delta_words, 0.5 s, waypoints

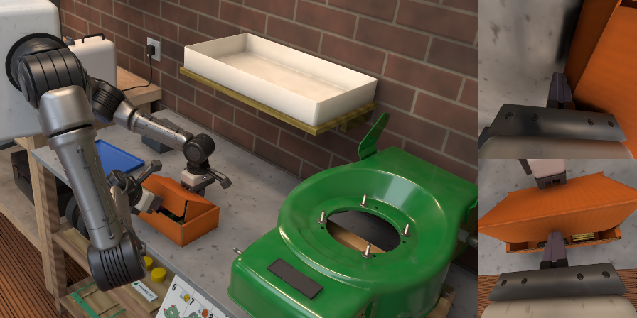R -168 859 1232, 53 61 58, 74 0 -67, 0. L -58 915 1349, 0 100 -1, -67 0 -74, 0. Base. Camera 960, 4 49 87, 100 -8 0

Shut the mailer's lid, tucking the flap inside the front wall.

R left 5 down 18 near 5 tipaway 0 L left 3 down 10 near 3 tipaway 0 B500500500
